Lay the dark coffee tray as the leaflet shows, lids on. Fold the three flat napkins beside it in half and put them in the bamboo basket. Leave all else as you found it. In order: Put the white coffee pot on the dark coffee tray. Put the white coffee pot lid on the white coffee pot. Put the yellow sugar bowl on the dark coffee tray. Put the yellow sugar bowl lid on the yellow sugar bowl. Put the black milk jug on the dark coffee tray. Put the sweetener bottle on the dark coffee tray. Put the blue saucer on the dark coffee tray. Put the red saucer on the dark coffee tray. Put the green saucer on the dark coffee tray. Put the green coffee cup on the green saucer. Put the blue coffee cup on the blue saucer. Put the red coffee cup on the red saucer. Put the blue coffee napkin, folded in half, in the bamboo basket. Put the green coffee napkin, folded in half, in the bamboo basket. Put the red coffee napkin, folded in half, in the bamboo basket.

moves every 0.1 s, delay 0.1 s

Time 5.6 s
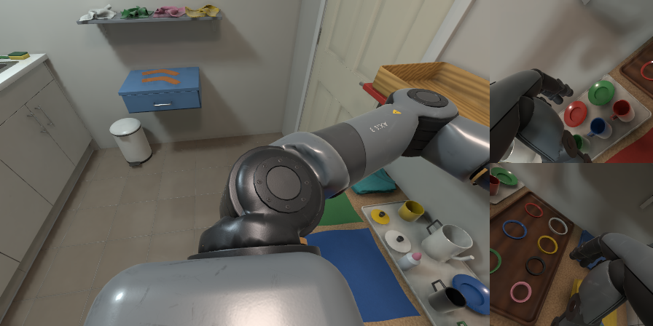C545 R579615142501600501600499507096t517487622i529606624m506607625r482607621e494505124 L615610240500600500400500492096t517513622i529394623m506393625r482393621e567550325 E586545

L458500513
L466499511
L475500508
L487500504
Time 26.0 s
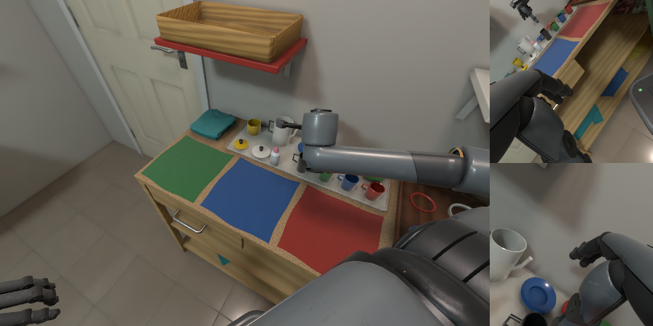C548 R555608379512595530548468582096t517487622i529606623m506607625r487540567e612560292 L408605255500600500421500439096t517513622i529394623m506393625r482393621e404591166 E472548

R528506490494513499500e502511491
R517504493496508499500e501506495
R508501497498504499500e500504498
R502500499e500501500
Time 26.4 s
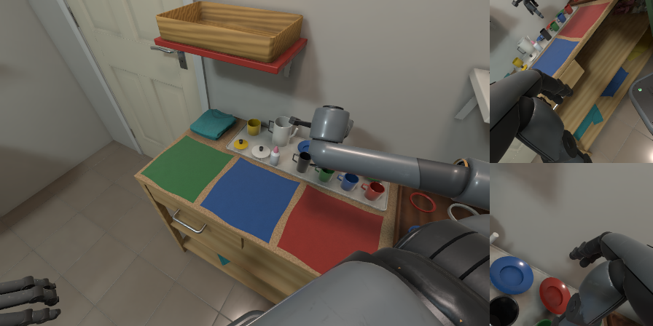C548 R566611375516597520561474575096t517487622i529606623m506607625r487540567e614566288 L408605255500600500421500439096t517513622i529394623m506393625r482393621e404592166 E472548

hold
hold
hold
hold
Re500505498
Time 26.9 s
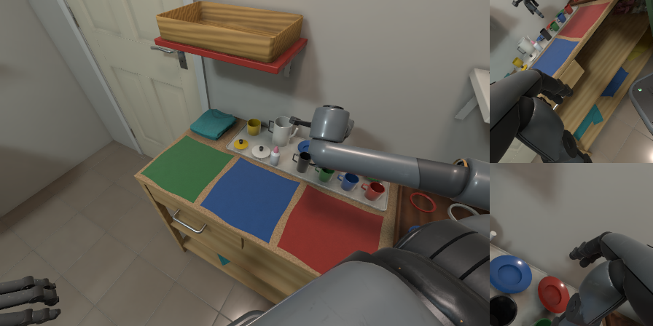C548 R566611375517597520561474575096t517487622i529606623m506607625r487540567e614566288 L408605255500600500421500439096t517513622i529394623m506393625r482393621e404592166 E472548

Re497522495
Re493538491
R500501500e488545490
R499501500e484545490
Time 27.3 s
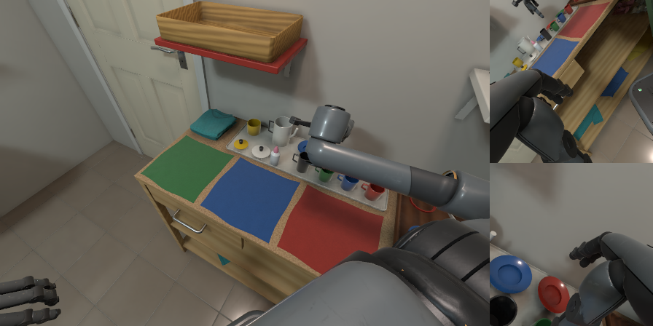C548 R566611375517597520561474575096t517487622i529606623m506607625r487540567e610580285 L408605255500600500421500439096t517513622i529394623m506393625r482393621e404592166 E472548

Re481544490 L500500500
R499500500500499500500e478541490
Re475539491
Re472537492
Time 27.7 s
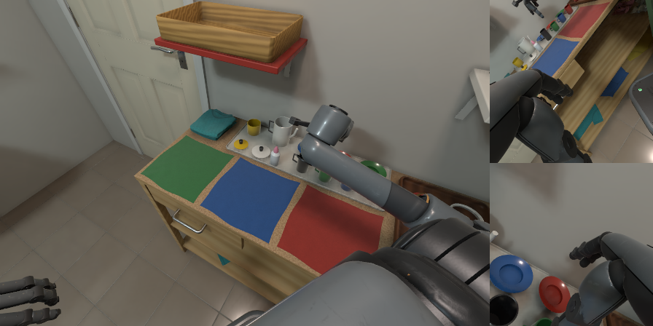C548 R566611375516597520561474575096t517487622i529606623m506607625r487540567e604594282 L408605255500600500421500439096t517513622i529394623m506393625r482393621e404592166 E472548

R499501500e470534492
Re467531493
Re464529493
Re462527494
